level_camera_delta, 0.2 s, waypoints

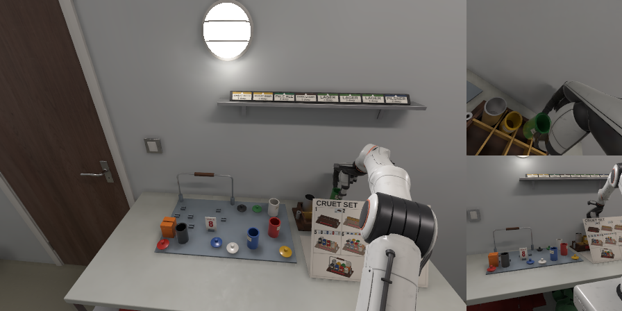R 503 620 754, 1 100 -2, 12 2 99, 28, tips 21 33 176, 21 99 178, 9 64 89, -14 60 80, -31 59 72. Base. Camera 785, 0 49 87, 100 0 0

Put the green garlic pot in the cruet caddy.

R500511500501500500485t501516496i502483496m500500500r500500500l501499501 B500500500
